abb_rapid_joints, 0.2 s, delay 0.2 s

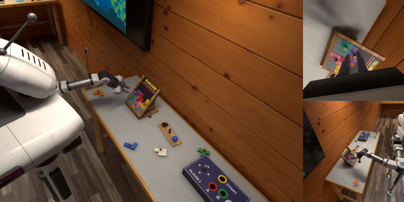R joints -88 87 83 116 103 53 31, 777 186 149, 70 -16 -69, 66 52 55, 20. Torso joints 571. Base. Camera 38 -605 1006, 59 46 -66, 66 -74 8
MoveAbsJ [-87.9,87.0,83.3,115.8,103.0,52.7,30.7], vmax, fine, tool0;
g_MoveTo 20.5;
Set_torso [571.0];
Set_base [0.0,0.0,0.0];

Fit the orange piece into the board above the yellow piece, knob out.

MoveAbsJ [-88.4,92.8,84.6,101.1,85.9,66.6,67.9], vmax, fine, tool0;
g_MoveTo 32.5;
Set_torso [569.5];
Set_base [0.0,0.1,0.0];
